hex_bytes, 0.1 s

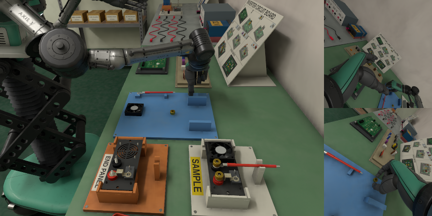R 89 381 672, 0 100 0, 7 0 100, 10, tips 15 29 125, 16 64 126, 6 44 75, -10 40 66, -22 39 59. L -114 131 941, 64 21 -74, -73 -13 -67, 96, tips 15 12 123, 21 -106 124, 4 -106 125, -13 -107 122, -28 -104 102. Camera 399, -1 56 83, 100 3 0

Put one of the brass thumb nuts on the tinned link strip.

800800800800800800E56800800800800800800800800800800800800800800800800800800800800800000800800800800800800800800800800800800800800800
